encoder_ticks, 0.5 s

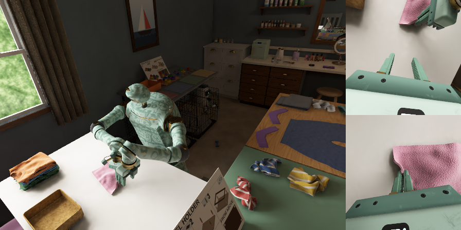R joints 111 -6 -87 76 101 -95 109, 586 142 29, 35 19 -92, 10 -98 -17, 4. L joints 113 45 -64 76 151 -140 -1, 622 287 154, 3 -25 -97, -100 0 -3, 47. Torso joints 136. Base. Camera 1054 935 920, -69 -54 -49, -59 81 -6
3316,1979,1054,2918,3193,972,3283,4,3333,2555,1324,2910,3763,456,2040,47,136,0,0,2048

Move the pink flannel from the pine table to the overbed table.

3313,1976,1056,2914,3192,975,3273,3,3332,2551,1326,2903,3758,455,2036,47,137,0,0,2048
